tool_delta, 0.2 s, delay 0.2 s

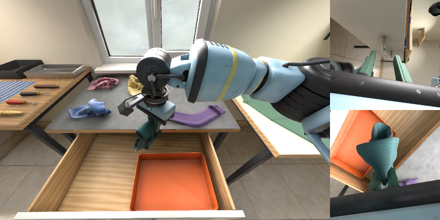R -37 305 240, -8 100 1, -79 -7 61, 11. L -220 512 -57, 71 24 66, 38 -92 -7, 40. Base. Head 0 43. Camera 609, 0 68 73, 100 0 0

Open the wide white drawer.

R514487513498502482494 L522493479496490523500 B500500500
